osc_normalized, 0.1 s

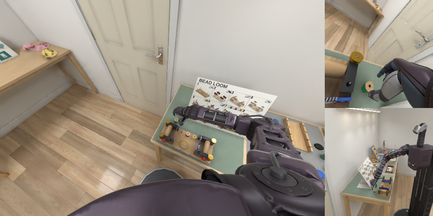R 472 -160 61, 1 0 -100, 89 45 0, 23, tips 12 15 105, 13 64 106, 5 37 62, -9 34 56, -18 33 50. Base. Head -8 55. Camera 122 -13 698, 57 -8 -82, -14 -99 0

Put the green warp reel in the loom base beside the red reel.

[0.000, 0.000, 0.000, 0.000, 0.000, 0.000, 0.42, 0.000, 0.000, 0.000, 0.000, 0.000, 0.000, 0.000, 0.000, 0.000, 0.000, 0.000, 0.000, 0.000, 0.000, 0.000, 0.000, 0.000, 0.000, 0.000, 0.000]
